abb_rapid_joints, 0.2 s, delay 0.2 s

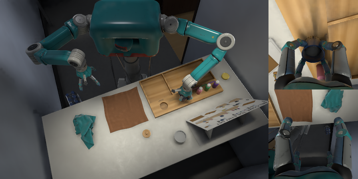R joints 80 59 -51 119 -77 105 14, 372 -201 360, 1 1 -100, -43 -90 -1, 126, tips 0 -73 123, 72 0 123, 0 72 123, -72 0 123. L joints 52 84 -85 119 -107 58 -73, 327 397 71, -1 0 -100, -57 -82 1, 50, tips 0 31 123, 31 0 123, 0 -32 123, -31 0 123. Torso joints 542. Base. Camera 909 164 1355, -43 -8 -90, -6 100 -6
T_ROB_R: MoveAbsJ [80.3,59.1,-50.7,118.9,-76.6,104.8,14.0], vmax, fine, tool0;
T_ROB_R: g_MoveTo 126.1;
T_ROB_R: Set_thumb [0.0,-72.6,123.2];
T_ROB_R: Set_index [72.5,0.0,123.2];
T_ROB_R: Set_middle [0.0,72.5,123.2];
T_ROB_R: Set_ring [-72.4,0.0,123.2];
T_ROB_L: MoveAbsJ [52.5,83.8,-85.1,119.3,-107.0,57.9,-73.1], vmax, fine, tool0;
T_ROB_L: g_MoveTo 49.5;
T_ROB_L: Set_thumb [0.0,31.1,122.9];
T_ROB_L: Set_index [31.1,0.0,122.5];
T_ROB_L: Set_middle [0.0,-31.8,122.8];
T_ROB_L: Set_ring [-31.1,0.0,123.0];
Set_torso [542.3];
Set_base [0.0,0.0,0.0];

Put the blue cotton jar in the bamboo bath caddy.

T_ROB_R: Set_thumb [0.0,-72.5,123.2];
T_ROB_R: Set_index [72.3,0.0,123.3];
T_ROB_R: Set_middle [0.0,72.3,123.3];
T_ROB_R: Set_ring [-72.3,0.0,123.3];
T_ROB_L: MoveAbsJ [51.6,82.7,-85.4,118.4,-108.2,57.2,-72.7], vmax, fine, tool0;
T_ROB_L: g_MoveTo 34.9;
T_ROB_L: Set_thumb [0.0,12.2,116.0];
T_ROB_L: Set_index [6.1,0.0,112.0];
T_ROB_L: Set_middle [0.0,-5.6,112.3];
T_ROB_L: Set_ring [-5.0,0.0,112.2];
